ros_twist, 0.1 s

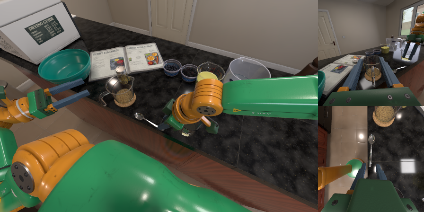R 278 95 71, 4 37 -93, 100 -9 1, 30. L 238 377 155, 87 -49 -4, -49 -87 1, 50. Camera 114 33 459, 48 23 -85, 44 -90 0

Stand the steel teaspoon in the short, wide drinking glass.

right_twist: {linear: {x: 0.001, y: 0.007, z: -0.070}, angular: {x: -0.21, y: 0.02, z: 0.09}}
right_gripper: {position: 0.027}
left_twist: {linear: {x: 0.000, y: 0.000, z: 0.000}, angular: {x: 0.00, y: 0.00, z: 0.00}}
left_gripper: {position: 0.050}
